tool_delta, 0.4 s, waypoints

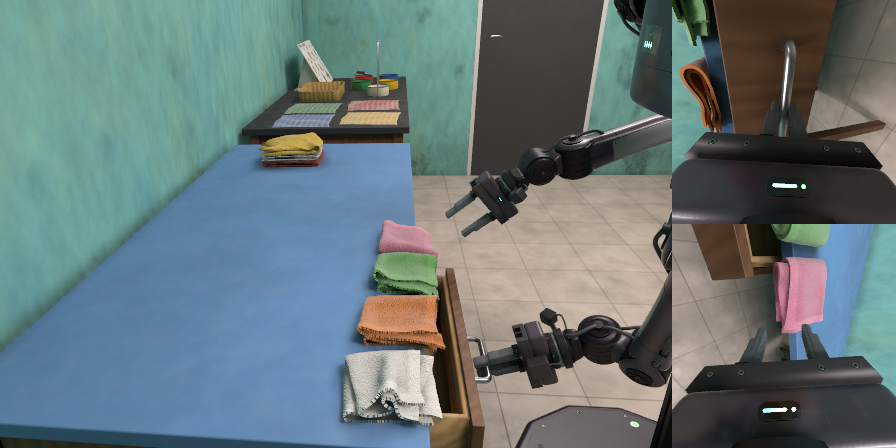R 265 477 1056, -76 64 9, -64 -77 8, 50. L 244 627 735, -93 34 12, 34 94 -4, 12. Base. Camera 1285, -2 41 91, 100 4 0

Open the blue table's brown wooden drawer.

R500500499 L500503487498500501488 B500500500
